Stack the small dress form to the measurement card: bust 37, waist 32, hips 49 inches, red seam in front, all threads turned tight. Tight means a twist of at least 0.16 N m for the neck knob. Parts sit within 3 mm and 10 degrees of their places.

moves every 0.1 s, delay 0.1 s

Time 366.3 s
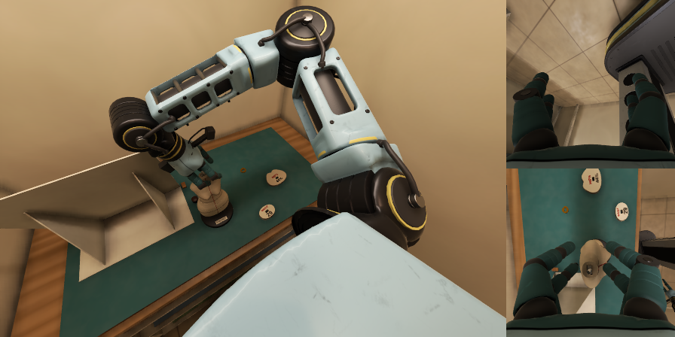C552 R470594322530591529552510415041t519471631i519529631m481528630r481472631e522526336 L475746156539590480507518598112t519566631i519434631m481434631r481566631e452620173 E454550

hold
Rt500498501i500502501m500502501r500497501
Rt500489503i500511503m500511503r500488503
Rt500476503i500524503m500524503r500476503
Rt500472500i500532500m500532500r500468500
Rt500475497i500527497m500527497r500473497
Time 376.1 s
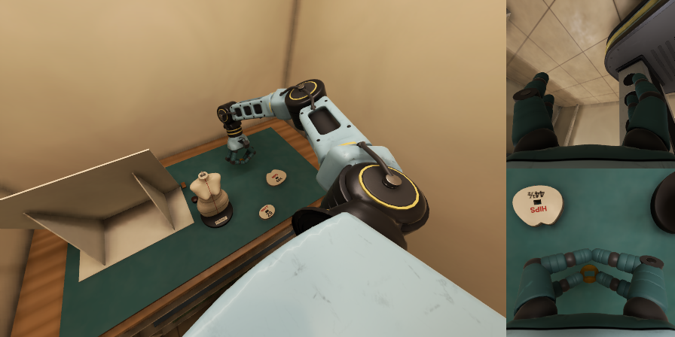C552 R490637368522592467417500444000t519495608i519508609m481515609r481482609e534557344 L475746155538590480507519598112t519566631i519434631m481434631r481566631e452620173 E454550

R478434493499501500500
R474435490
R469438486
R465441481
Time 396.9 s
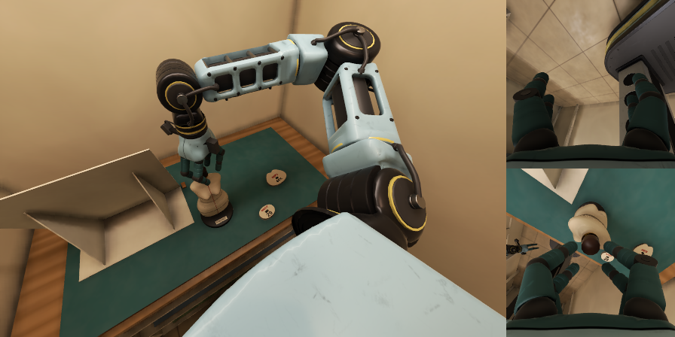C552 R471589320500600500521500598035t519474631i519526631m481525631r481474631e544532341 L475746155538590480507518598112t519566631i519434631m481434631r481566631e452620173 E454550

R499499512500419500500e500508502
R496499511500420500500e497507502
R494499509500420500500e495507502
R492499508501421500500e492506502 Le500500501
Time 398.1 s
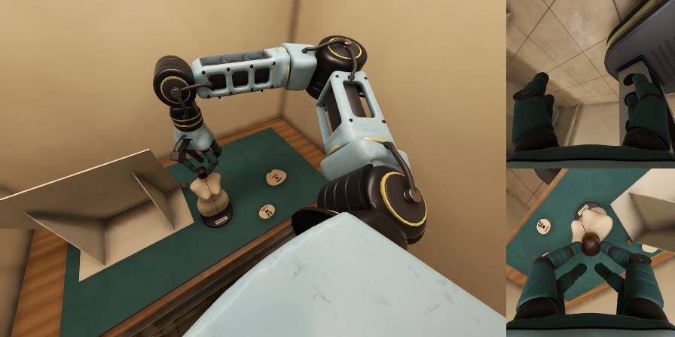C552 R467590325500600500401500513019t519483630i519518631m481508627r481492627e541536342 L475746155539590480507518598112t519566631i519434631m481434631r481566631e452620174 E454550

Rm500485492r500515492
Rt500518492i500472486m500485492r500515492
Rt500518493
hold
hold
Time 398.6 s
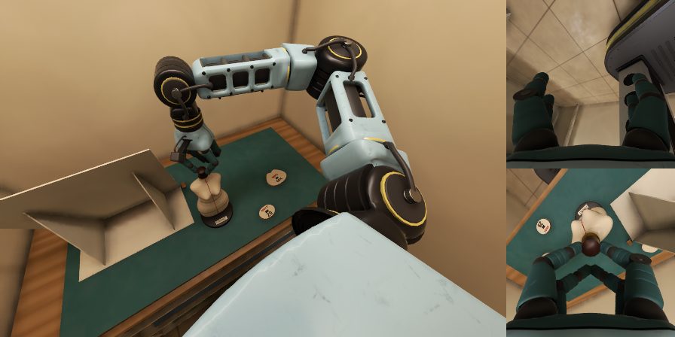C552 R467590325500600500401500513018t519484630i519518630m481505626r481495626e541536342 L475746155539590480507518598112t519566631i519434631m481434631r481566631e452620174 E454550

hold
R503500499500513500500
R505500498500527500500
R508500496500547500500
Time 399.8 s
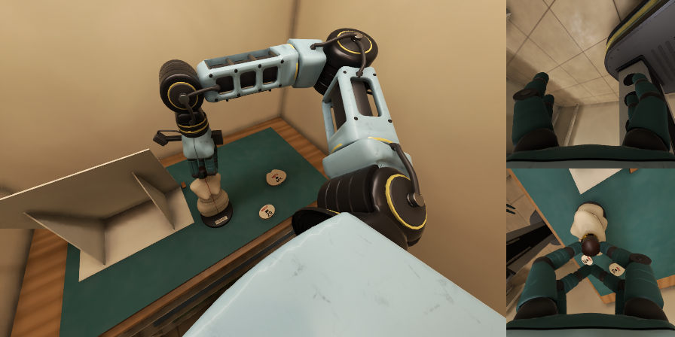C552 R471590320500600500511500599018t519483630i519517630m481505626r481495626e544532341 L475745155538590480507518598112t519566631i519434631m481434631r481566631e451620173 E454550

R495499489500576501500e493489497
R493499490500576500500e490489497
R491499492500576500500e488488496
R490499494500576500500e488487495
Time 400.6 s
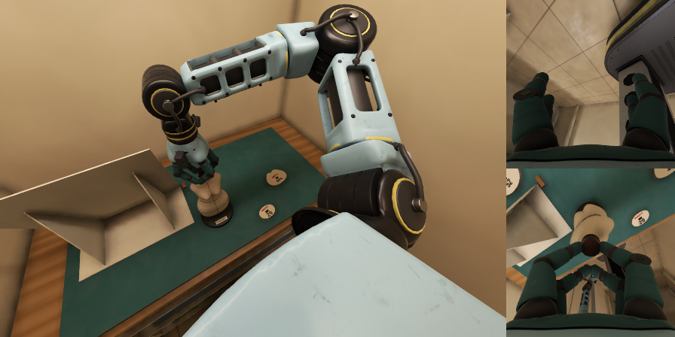C552 R465591316500600500597500478018t518483630i519517630m481505626r481495626e537525338 L475746155539590480507518598112t519566631i519434631m481434631r481566631e452620174 E454550

R492499506500576500500e493488494
R493499508500576500500e494489494
R495499510500576500500e496489494
R498499510500576500500e499489494
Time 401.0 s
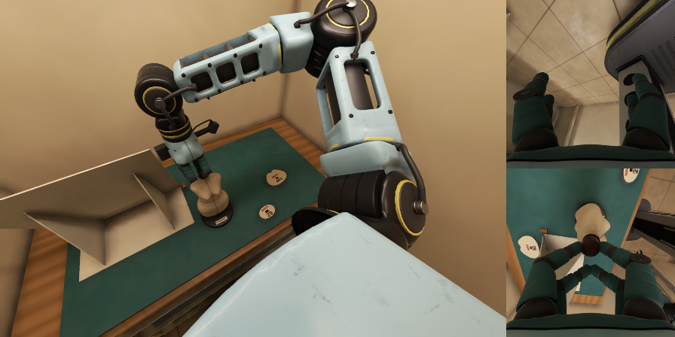C552 R462591318500600500548500412018t518483630i519517630m481505626r481495626e535521336 L475746155539590480507518598112t519566631i519434631m481434631r481566631e452620173 E454550

R500499511500576500500e501489494
R503499511500576500500e503489494
R505499510500575500500e504489493
R506499508501567500500
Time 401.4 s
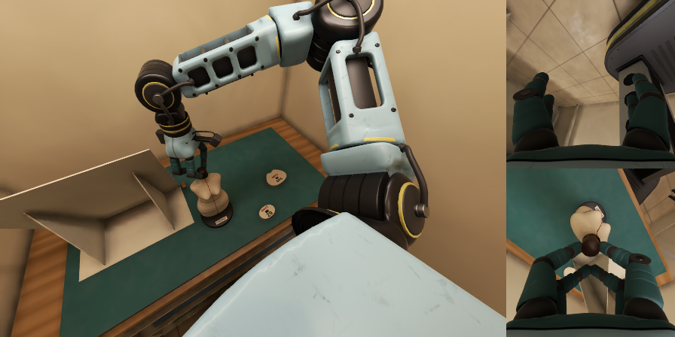C552 R462591322500600500477500403018t518483630i519517630m481505626r481495626e535519335 L475746155539590480507518598112t519566631i519434631m481434631r481566631e452620173 E454550

R506499505501555500500t500514495i500478490m500489494r500511494
R505498503501536500500t500505498i500492497m500496498r500504498
R503498501500519500500t500499500i500501500m500501500r500499500
Rt500497500i500503500m500503500r500497500
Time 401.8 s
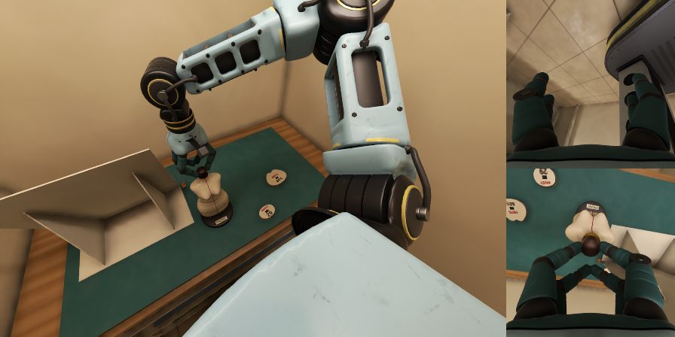C552 R463590324500600500421500439019t518482631i519518630m481506626r481494627e537515333 L475745155538590480507518598112t519566631i519434631m481434631r481566631e452620173 E454550

R501498499500500500500t500495500i500505500m500505500r500495500
R499498498500488500500t500494500i500507500m500512502r500488502
R497499496500472500500i500505500m500513503r500487503
R496500493500453500500t500498500i500502500m500511503r500489503
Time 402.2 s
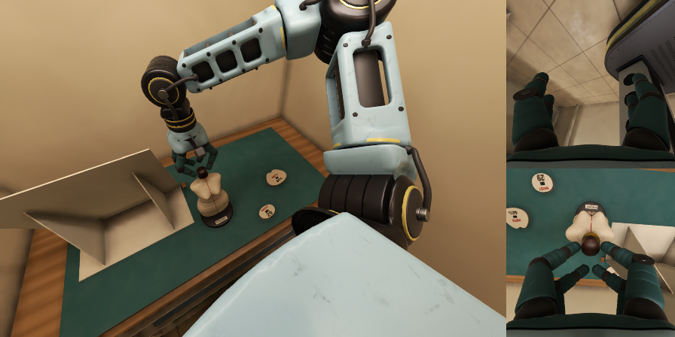C552 R463590324500600500422500437031t518476631i519524631m481514628r481486628e537516333 L475746156539590480507518598112t519566631i519434631m481434631r481566631e452620173 E454550

R495500491500438500500m500507502r500492502
R496500489500428500500m500505502r500495502e495510506
R498499487500424500500e497510506
R501499486500422500500e499509506
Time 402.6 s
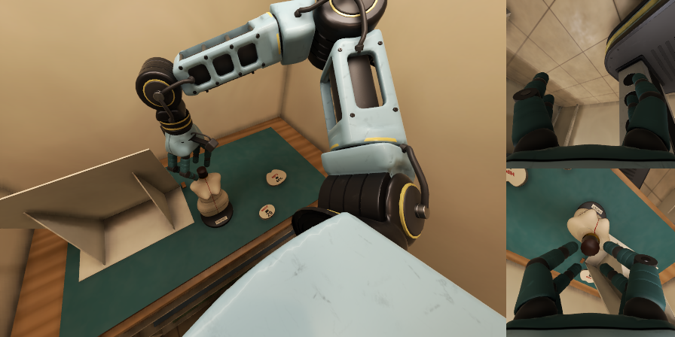C552 R462590322500600500468500405034t518475631i519525631m481522630r481477630e535518335 L475745155539590480507518598112t519566631i519434631m481434631r481566631e452620173 E454550

R504499487500422500500e501510506 Le501500501
R507500488500422500500e503511506
R509500490500422500500e506512506
R510500491500422500500e508512506
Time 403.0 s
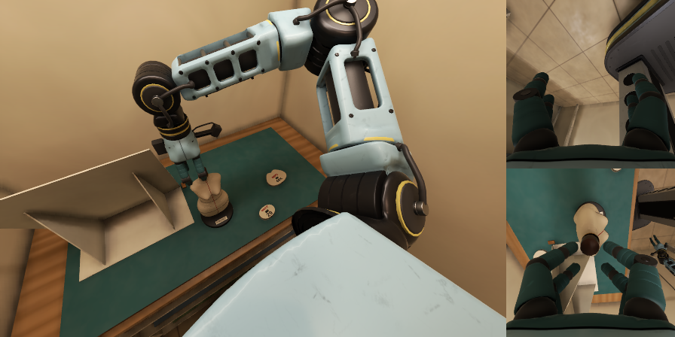C552 R463590318500600500560500420033t518475631i519525631m481524631r481476631e536523337 L475746156539590480507518598112t519566631i519434631m481434631r481566631e452620173 E454550

R512500493500422500500e509512506 Le500500501
R513500496500422500500e511512506
R513499499500422500500e512513506
R513499501500422500500e512513506
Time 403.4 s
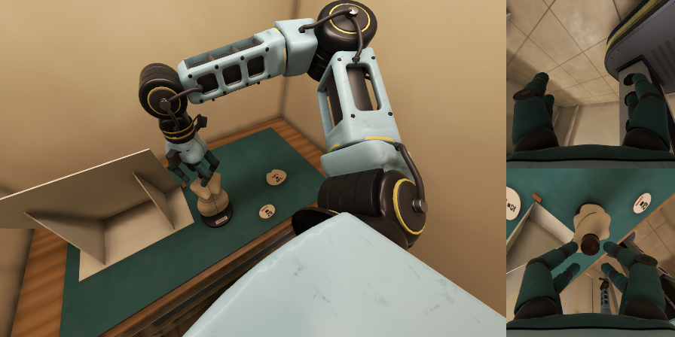C552 R466590316500600500600500494033t518475631i519525631m481524631r481476631e539526339 L475746156539590480507518598112t519566631i519434631m481434631r481566631e452620173 E454550

R512499504500422500500e513513505 Le501500500
R512500506500422500500e512512504
R510500508500422500500e511512504
R508500510500422500500e509511503 Le499500499
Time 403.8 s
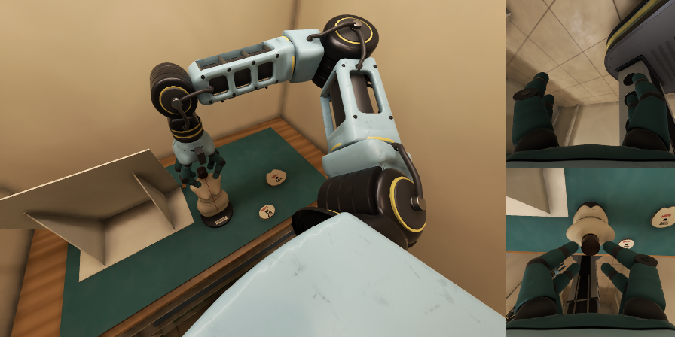C552 R470590317500600500569500572033t518475631i519525631m481524631r481476631e543531340 L475746155538590480507518598112t519566631i519434631m481434631r481566631e452620174 E454550

R505500511501422500500
R502500512501421500500
R499499511501421500500
R496499511500422500500e498507502
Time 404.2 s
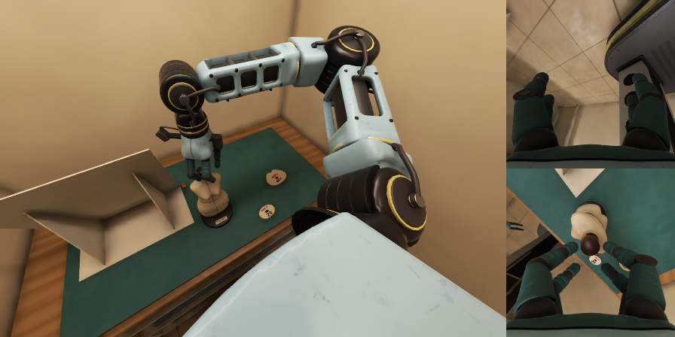C552 R471590321500600500500500600033t518475631i519525631m481524631r481476631e544533341 L475746155538590480507519598112t519566631i519434631m481434631r481566631e452620173 E454550

R494499510500422500500e495505502
R492500508500422500500e493502501
R491500506501423500500
R491500503501431500500
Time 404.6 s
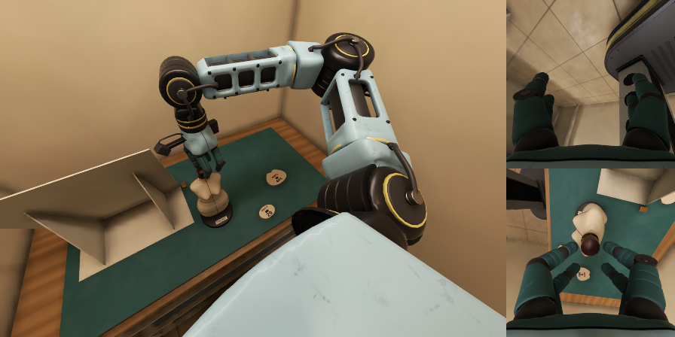C552 R469590324500600500424500565033t518475631i519525631m481524631r481476631e544535342 L475746155538590480507518598112t519566631i519434631m481434631r481566631e452620174 E454550

R492499501501443500500t500505500i500495500m500494500r500506500
R495500500500463500500t500511500i500489500m500488500r500512500
R498501500500480500500t500511500i500489500
R500502499t500501500i500498500m500497499r500503499
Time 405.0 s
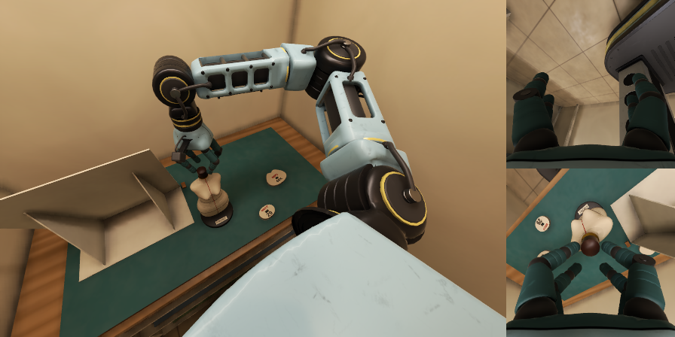C552 R466590325500600500400500503025t518480631i519521631m481519631r481480631e541537342 L475746155539590480507518598112t519566631i519434631m481434631r481566631e452620174 E454550

Rt500506497i500489495m500491495r500510495
Rt500513493i500478489m500482490r500519490
Rt500516492i500474487m500478488r500522488
Rm500485492r500515492
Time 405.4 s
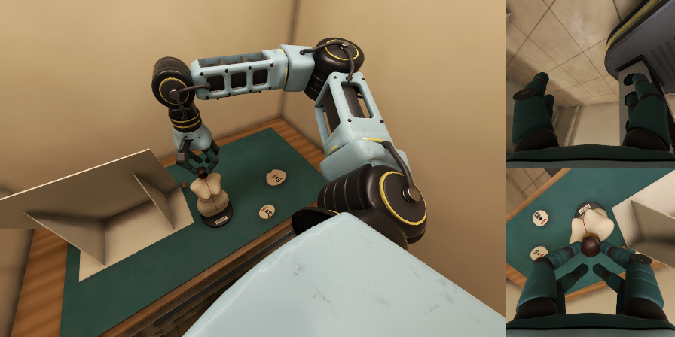C552 R466591325500600500400500496019t518482630i519518630m481508627r481493627e540537343 L475746155539590480507518598112t519566631i519434631m481434631r481566631e452620174 E454550

Rt500518493i500474487m500485492r500515492
hold
Rm500485492
R502499499500507500500
R504499499500520500500
R507499498500538500500
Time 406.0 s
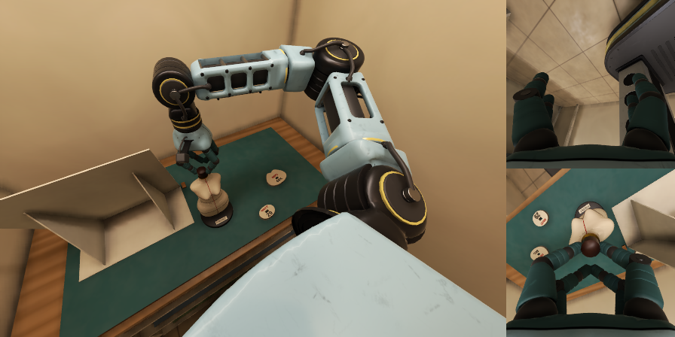C552 R466591325500600500400500500018t518483630i519517630m481505626r481495627e541537342 L475746155539590480507518598112t519566631i519434631m481434631r481566631e452620173 E454550

R510499497500555500500e508495498
R511499494500568500500e509493498
R511499492500574500500e508493497
R509499490500577500500e506494498 Le500500500
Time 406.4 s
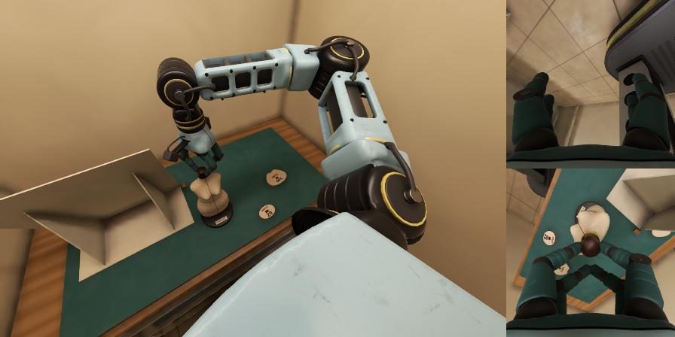C552 R469591325500600500412500547018t518483630i519517630m481505626r481495627e543536342 L475746155539590480507519598112t519566631i519434631m481434631r481566631e452620173 E454550

R507499488500578500500e504493498
R505499487500578500500e501492498
R502499487500579501500e500492498
R500499487500578501500e496491497
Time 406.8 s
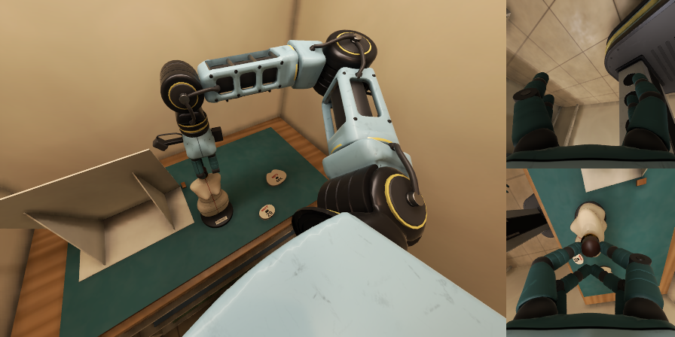C552 R471591321500600501488499599018t518483630i519517630m481505626r481495627e544533341 L475746155539590480507518598112t519566631i519434631m481434631r481566631e452620173 E454550

R497499487500579501500e494490497
R495499488499578500500e491489497
R492499490499578500500e489488496
R491499492500578501500e488488496
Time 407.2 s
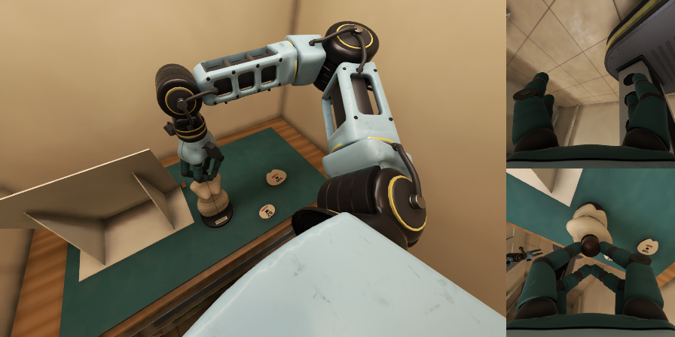C552 R470591317500600500568500573018t518483630i519517630m481505626r481495627e542530340 L475746155539590480507518598112t519566631i519434631m481434631r481566631e452620173 E454550

R489499494500579500500e487489496
R489499497500579501500e488488495
R489499500500579500500e488488495
R489499502500578500500e489487494
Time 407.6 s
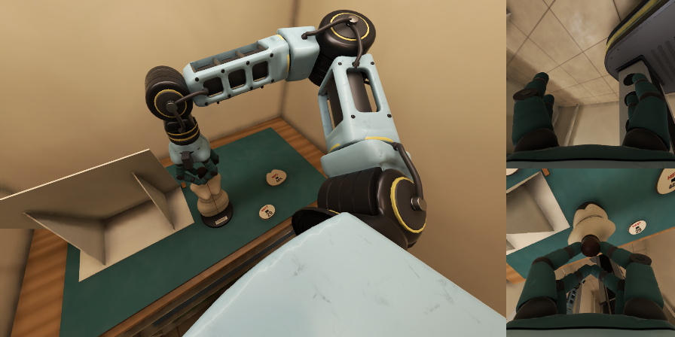C552 R467591316500600500600500506018t518483630i519517630m481505626r481495627e539527339 L475746155539590480507518598112t519566631i519434631m481434631r481566631e452620173 E454550

R490499505500578500500e491488494
R492499507500578501500e492488493
R494499508501578501500
R496499510501578500500
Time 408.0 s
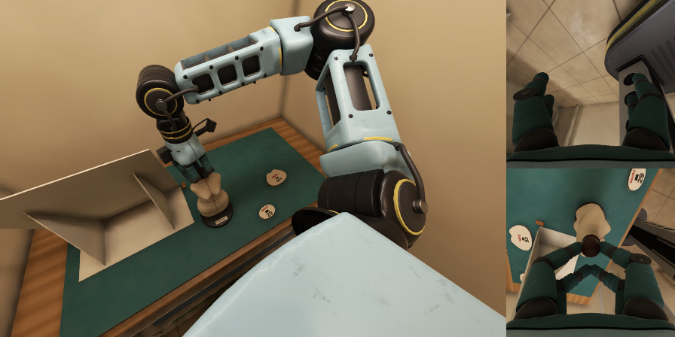C552 R463591318500600500561500421018t518483630i519517630m481505626r481495627e535522337 L475746155539590480507519598112t519566631i519434631m481434631r481566631e452620173 E454550

R498499511500579500500
R501499511500579500500
R504499511500579500500e503488493
R506499509500573500500
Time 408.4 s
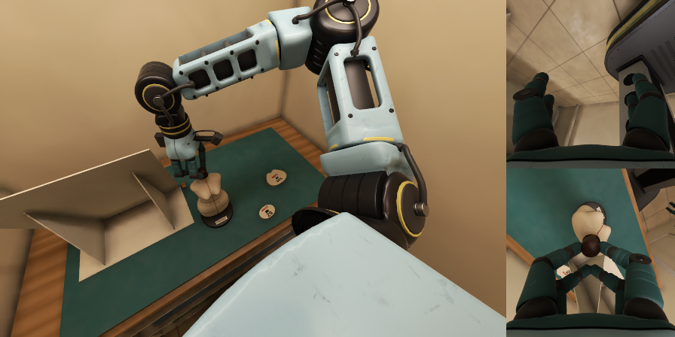C552 R462591321500600500489500401018t518483630i519517630m481505626r481495627e535520336 L475746155539590480507519598112t519566631i519434631m481434631r481566631e452620173 E454550

R506499507500564500500
R506499505500547500500t500509497i500486495m500492496r500508496
R504498502500528500500t500501500i500501500m500499500r500499500
Rt500498500i500502500m500502500r500498500
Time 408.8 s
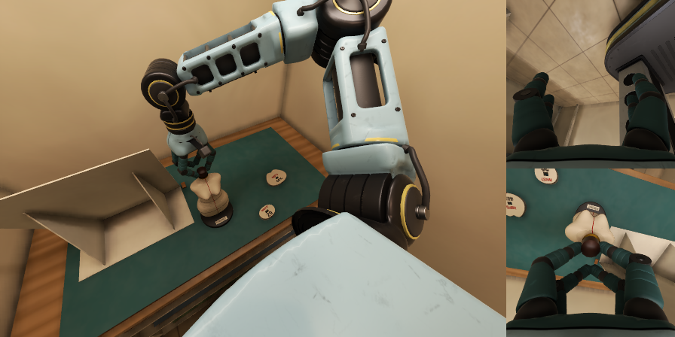C552 R463591324500600500422500437019t518483630i519518630m481506627r481494627e537517334 L475745155538590480507518598112t519566631i519434631m481434631r481566631e452620173 E454550

Rt500496500i500504500m500504500r500496500
R500499498501494500500t500494500i500505500m500511502r500490502
R498499497501480500500t500493500i500506500m500513503r500487503
R496499495500462500500t500497500i500503500m500512503r500488503
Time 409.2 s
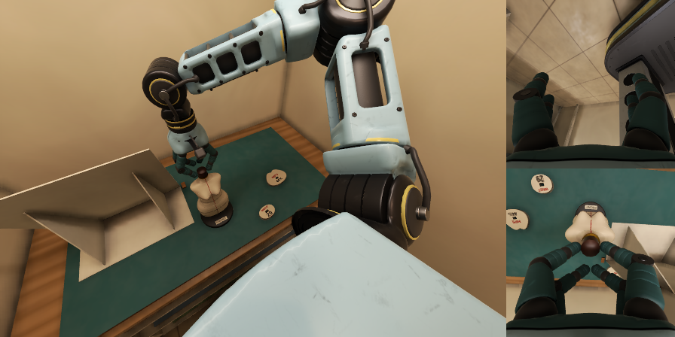C552 R463591324500600500419500441027t518479630i519522630m481510627r481490627e537516333 L475746155539590480507518598112t519566631i519434631m481434631r481566631e452620173 E454550

R495499492500445500500m500509502r500491502
R496500490500432500500t500501501e495509505
R497500488500426500500e496509505
R500500487500423500500m500502501e498509505
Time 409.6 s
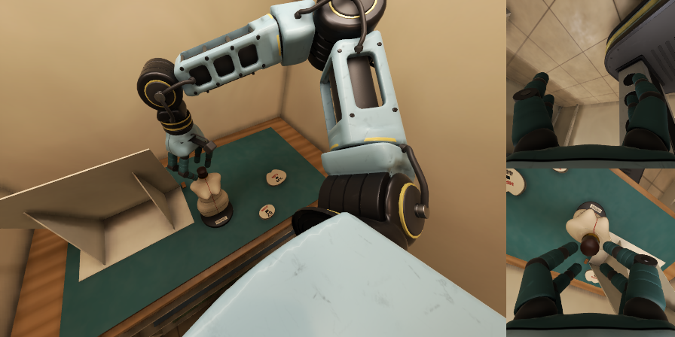C552 R462590322500600500459500409033t518475631i519525631m481522630r481477630e535519335 L475746156539590480507518598112t519566631i519434631m481434631r481566631e452620173 E454550

R503499486500422500500e500510506
R505499487500422500500e502511506
R507499489500422500500e504511506
R509500491500422500500e506511506
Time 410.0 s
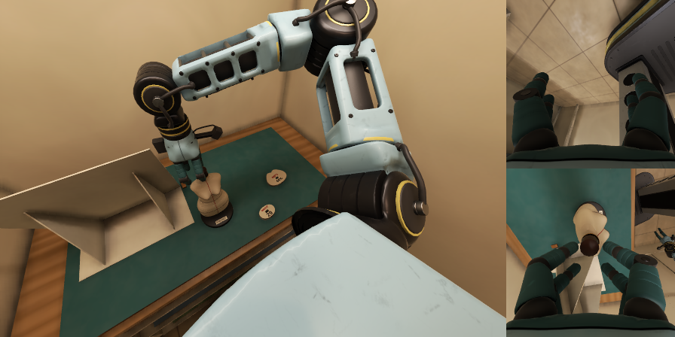C552 R462591318500600500542500409033t518476631i519525631m481524631r481476631e535522337 L475746156539590480507518598112t519566631i519434631m481434631r481566631e452620173 E454550

R511500492500422500500e509512506
R513500495500422500500e510512506
R514500497500422500500e513513506
R513499500500422500500e512512505
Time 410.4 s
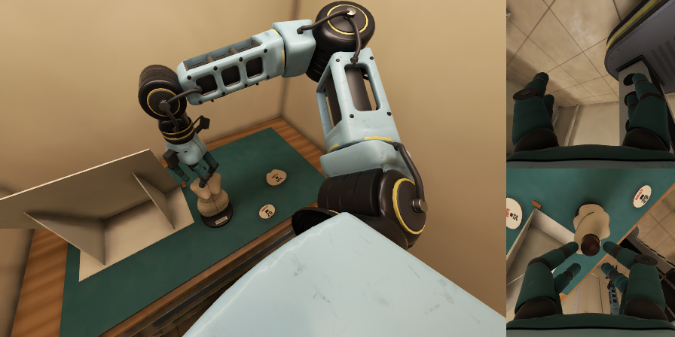C552 R465591316500600500596500473033t518476631i519525631m481524631r481476631e537526339 L475746156539590480507518598112t519566631i519434631m481434631r481566631e452620173 E454550

R513500502500422500500e513512505
R512499505500422500500e512512504
R510499507500422500500e512512504
R508499509500422500500e509511503
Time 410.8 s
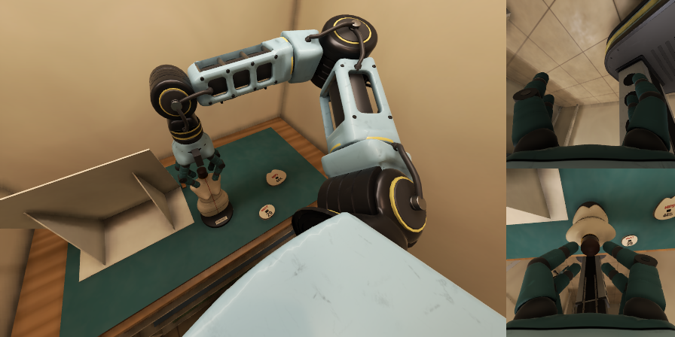C552 R469591317500600500576500564033t518476631i519525631m481524631r481476631e542531341 L475746156539590480507518598112t519566631i519434631m481434631r481566631e452620174 E454550

R506500510501422500500e508511503
R504500511501422500500e506510503
R501500512501421500500e503508502
R498500512500421500500
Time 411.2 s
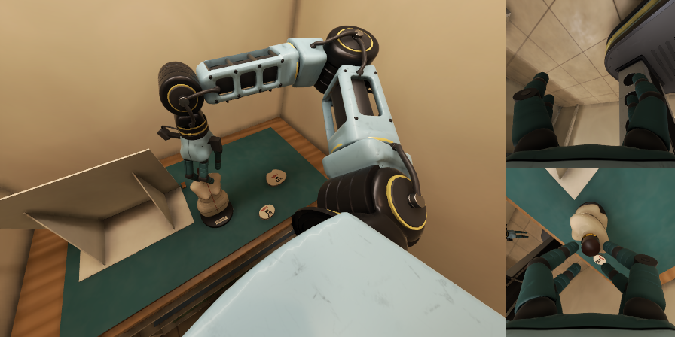C552 R471591320500600500500500600033t518476631i519525631m481524631r481476631e545534342 L475746156538590480507518598112t519566631i519434631m481434631r481566631e452620174 E454550

R495500511500421500500
R493499509500422500500
R491499507501422500500e492504502
R491499505501427500500e490502501
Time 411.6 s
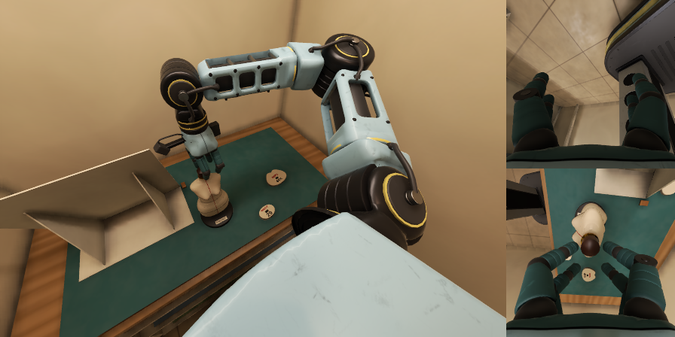C552 R470591324500600500431500573033t518476631i519525631m481524631r481476631e544536342 L475746155538590480507518598112t519566631i519434631m481434631r481566631e452620173 E454550

R491500502501436500500
R494500500500453500500t500512500i500489501m500488500r500511501
R496501499500472500500
R499501499t500506500i500489500m500493500r500510500
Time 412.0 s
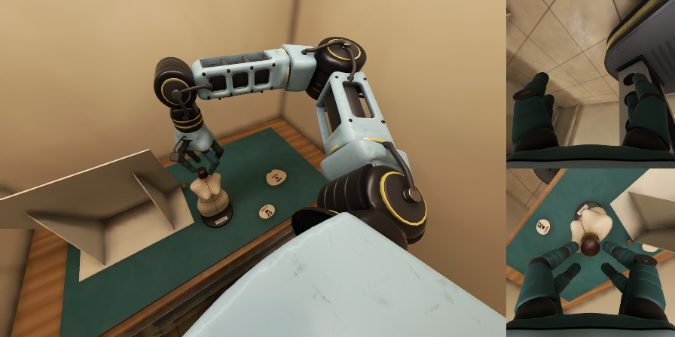C552 R466591325500600500400500503023t518481632i519520631m481519631r481481631e541537343 L475746156539590480507518598112t519566631i519434631m481434631r481566631e452620174 E454550

Ri500498500m500497500r500503500
Rt500510496i500487495m500491496r500509496
Rt500517492i500477489m500481490r500518490
Rt500522490i500471484m500476486r500524486
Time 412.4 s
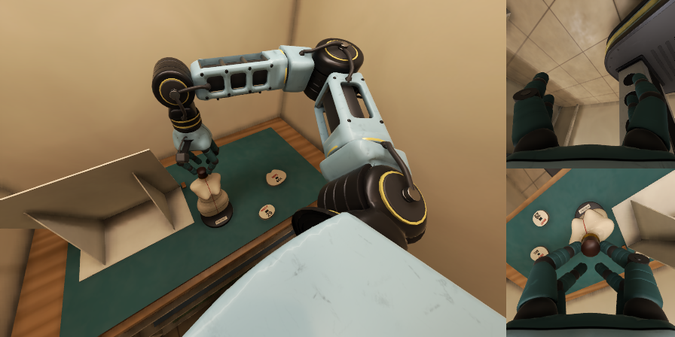C552 R466591325500600500400500496019t518483632i519518632m481510630r481490630e540537343 L475746156538590480507518598112t519566631i519434631m481434631r481566631e452620174 E454550

Ri500470484m500482489r500518489
Rm500483491
hold
R501499499500502500500
R503499499500513500500
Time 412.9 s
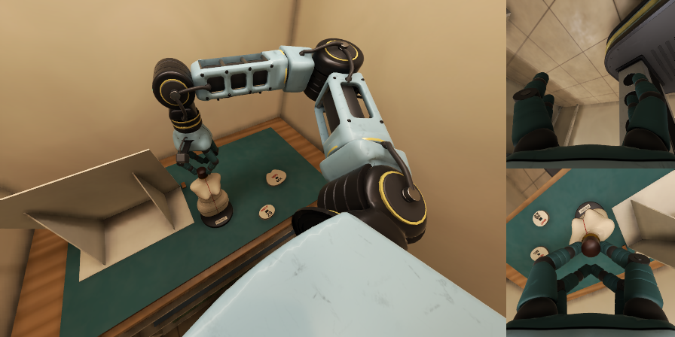C552 R466591325500600500400500497018t518484631i519518631m481505627r481495627e540537343 L475746156538590480507518598112t519566631i519434631m481434631r481566631e452620174 E454550

R505500499500528500500
R508500498500547500500e507495498
R510500496500562500500
R511500494500572500500
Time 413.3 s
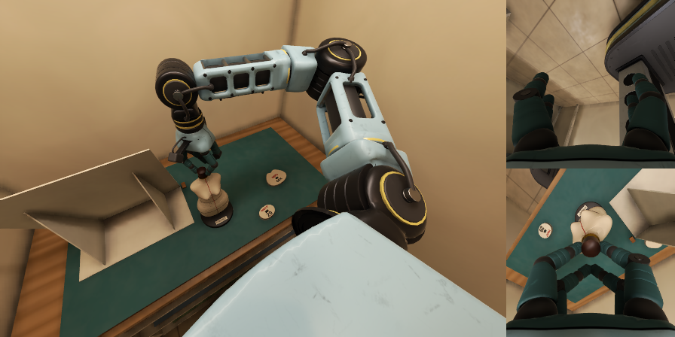C552 R468591325500600500404500529018t518484631i519518631m481505627r481495627e542537343 L475746155538590480507519598112t519566631i519434631m481434631r481566631e452620174 E454550

R510500491500576500500
R508499489500578500500e505494498
R506500488500578500500e502492498
R504500487500579500500e500491497 Le501500501
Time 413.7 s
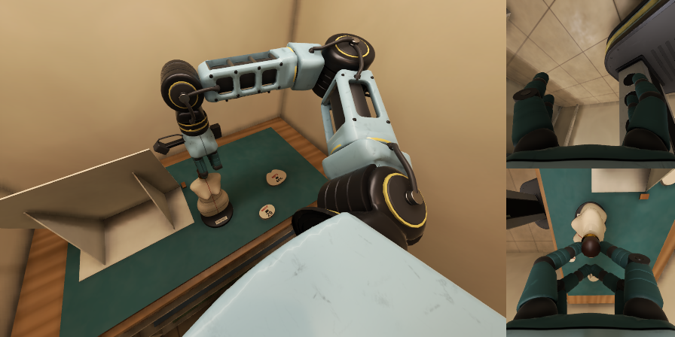C552 R471591322500600500467500595018t518484631i519518631m481505627r481495627e544535342 L475746155538590480507518598112t519566631i519434631m481434631r481566631e452620173 E454550

R501500487500578500500e497492498
R498500487500578500500e494490497
R496500488500578500500e492489497
R494500489500579500500e490488497
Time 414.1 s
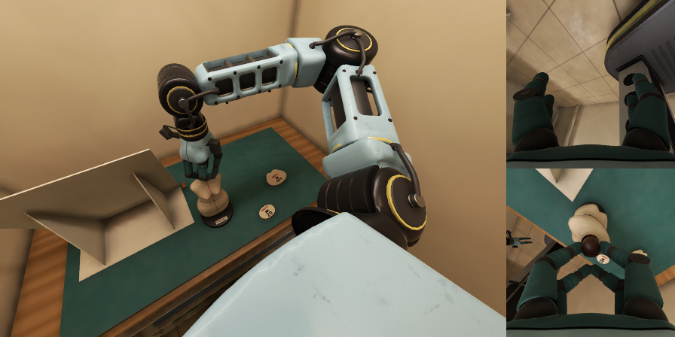C552 R470591319500600500541500591018t518484631i519518631m481505627r481495627e544533341 L475746156539590480507519598112t519566631i519434631m481434631r481566631e452620173 E454550

R492500491500579501500e489488496 Le501500502
R490500493500579501500e488488496
R490500496500578501500e488489495
R489500498499578500500e488489495
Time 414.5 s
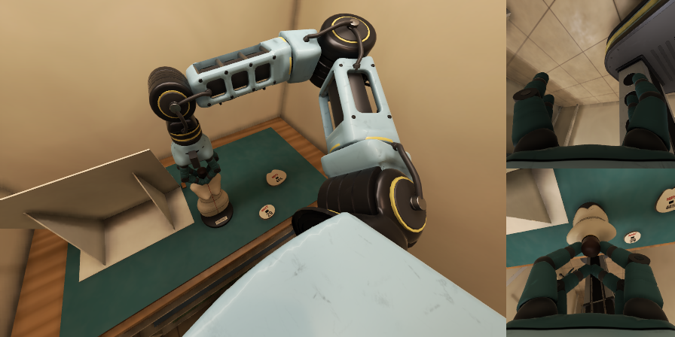C552 R467591316500600501596500527018t518484631i519518631m481505627r481495627e540529340 L475746155539590480507518598112t519566631i519434631m481434631r481566631e452620174 E454550

R489500501499578500500e489489495
R490500503500579500500e490489495
R491500506500579500500e492489495
R493500508500579501500e495490495
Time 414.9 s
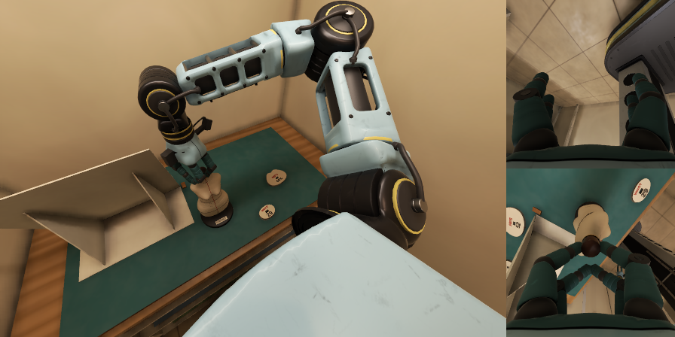C552 R463591317500600500577500436018t518484631i519517631m481505627r481495627e536524338 L475746155539590480507518598112t519566631i519434631m481434631r481566631e452620173 E454550

R495499509500578501500e496489494
R497500510500578501500
R499500511500578500500
R502500511500579500500
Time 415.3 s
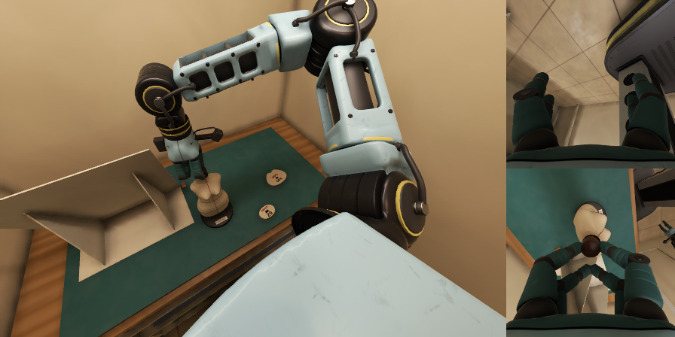C552 R462591320500600500512500401018t518484631i519517631m481505627r481495627e535522336 L475746155539590480507519598112t519566631i519434631m481434631r481566631e452620173 E454550

R504500510500577500500
R506500508500569500500e505489494
R506500506500557500500t501515494i500477489m500487493r500513493
R505499503500538500500t500505498i500492497m500496498r500504498
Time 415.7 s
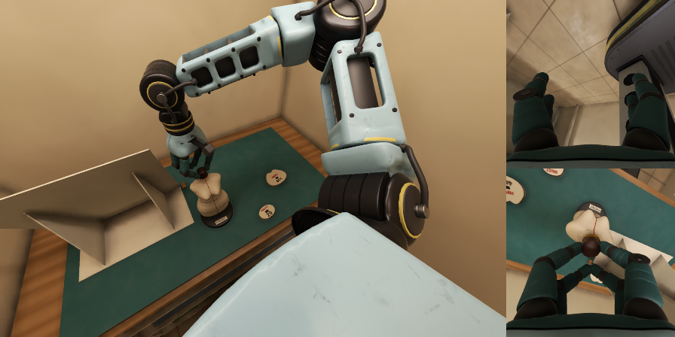C552 R463591323500600500435500424018t518484631i519517631m481505627r481495627e536519335 L475746155538590480507519598112t519566631i519434631m481434631r481566631e452620173 E454550

R503498501t500499500i500501500m500501500r500499500
Rt500497500i500503500m500503500r500497500
R500498499501500500500t500496500i500505500m500505500r500496500
R499499498501487500500t500492500i500508500m500513502r500488502
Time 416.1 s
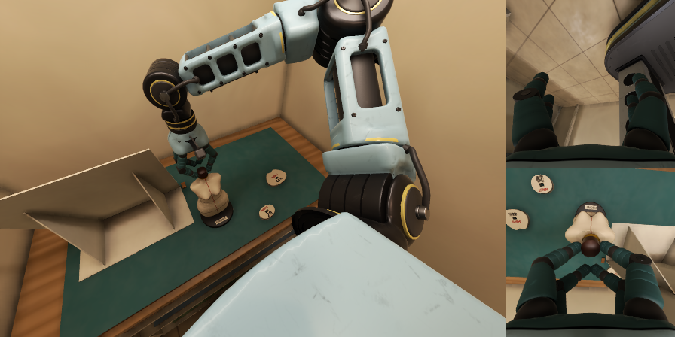C552 R464591324500600500418500442023t518480631i519520631m481508628r481492628e537517334 L475746155539590480507518598112t519566631i519434631m481434631r481566631e452620174 E454550

R497499496500472500500t500494500i500504500m500514503r500486503
R496500493500453500500t501498500m500512503r500488503
R496500491500438500500r500492502
R496499489500428501500m500504501e496509505
